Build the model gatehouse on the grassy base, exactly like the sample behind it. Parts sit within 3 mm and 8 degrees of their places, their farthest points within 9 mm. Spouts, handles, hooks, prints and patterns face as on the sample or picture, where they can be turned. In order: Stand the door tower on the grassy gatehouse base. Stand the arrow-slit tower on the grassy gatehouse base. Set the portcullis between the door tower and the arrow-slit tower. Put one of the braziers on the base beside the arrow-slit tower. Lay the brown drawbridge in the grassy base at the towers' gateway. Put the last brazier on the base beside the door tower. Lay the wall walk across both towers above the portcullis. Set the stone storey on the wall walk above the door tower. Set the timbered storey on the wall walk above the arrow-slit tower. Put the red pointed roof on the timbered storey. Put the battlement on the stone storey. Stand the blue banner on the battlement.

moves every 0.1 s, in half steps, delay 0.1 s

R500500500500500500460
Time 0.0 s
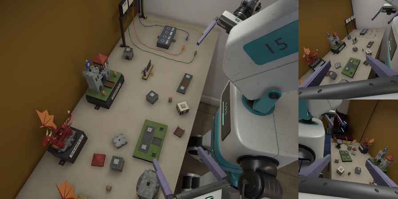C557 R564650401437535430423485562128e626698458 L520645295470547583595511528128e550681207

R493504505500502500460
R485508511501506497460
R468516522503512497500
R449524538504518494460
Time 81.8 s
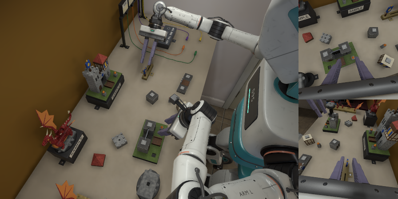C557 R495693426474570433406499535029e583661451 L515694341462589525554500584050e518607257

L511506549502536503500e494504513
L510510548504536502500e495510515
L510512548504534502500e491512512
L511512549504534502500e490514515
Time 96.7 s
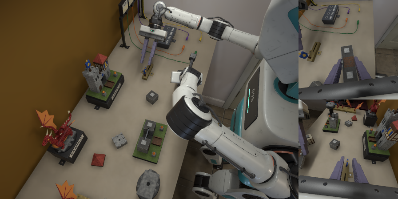C557 R495693426474569433406499535029e583661451 L540701407503581558600501495044e524605306

L476494470498462501500
L476494470500462500500
L476494470502462499500
L474494471500462500500e500494493
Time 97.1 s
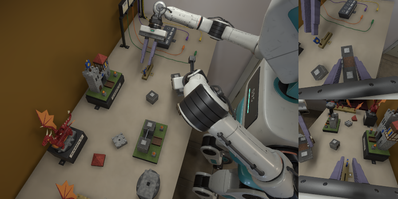C557 R495693426474569433406499535029e583661451 L535700400486582556597501522044e529597306

L476494470500462500500e505492497
L477494469500464500500e506490499
L477494469500464500500e508490502
L477494469500462500500
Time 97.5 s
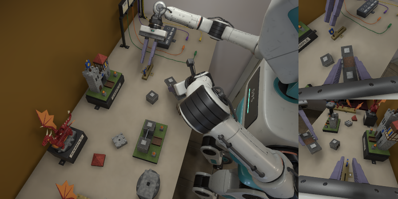C557 R495693426474570433406499535029e583661451 L529698394471582550587501549044e530596305

L477494469500462500500
L476494468500464500500
L478494467500464500500
L478496467500464500500e512490509
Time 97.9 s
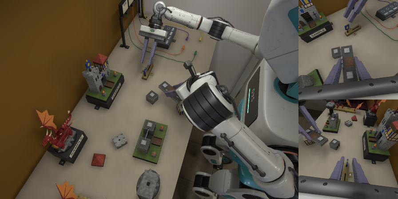C557 R495693426474570433406499535029e583661451 L524697387459581541570500571044e531594305

L478496467498464501500e516488511
L478494467497464499500
L478494467500464500500
L478494467500464500500
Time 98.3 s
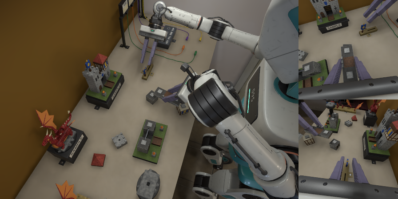C557 R495693426474570433406499535029e583661451 L519696379449582527548501588044e533592307

L481494467500464500500
L482494466500464500500
L481494465500462500500
L480494466500462500500
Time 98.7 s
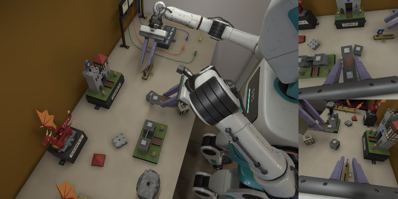C557 R495693426474570433406499535029e583661451 L515695372444582512522500598044e534592308

L481494467500464500500e507498508
L481494467498464501500
L482494466498464501500
L484496465500464500500
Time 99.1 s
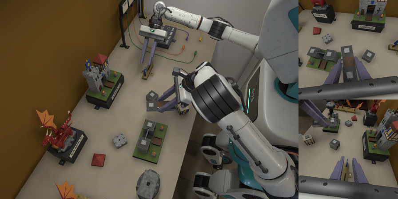C557 R495693426474570433406499535029e583661451 L511693364443582496494500600044e535592309

L482494466500464500500
L482494466500464500500
L484494465500464500500
L484494465501464502500
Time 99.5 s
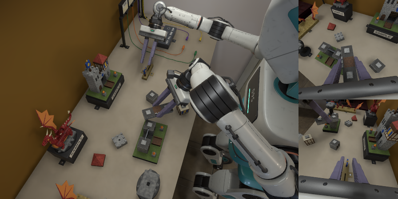C557 R495693426474570433406499535029e583661451 L507692357446582480466501594044e534593310

L485494467501464502500
L485494467500464500500
L485494467500464500500
L485494467500464500500
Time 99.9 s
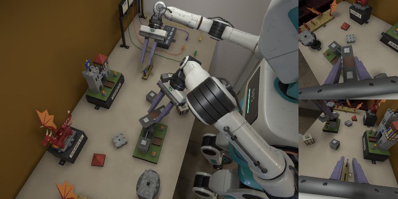C557 R495693426474570433406499535029e583661451 L504691349453582467442500581044e533594309

L485492467498464501500
L486494469498464501500
L486494469500464500500
L486494469500464500500
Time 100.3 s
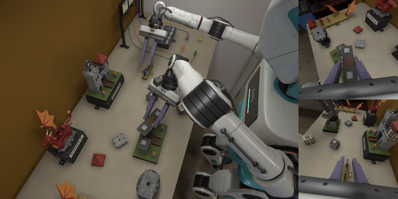C557 R495693426474570433406499535029e583661451 L500690342464582455422500562044e531596308

L487496470500464500500
L487506470500464500500
L489516474500468500500
L494524482500480500500
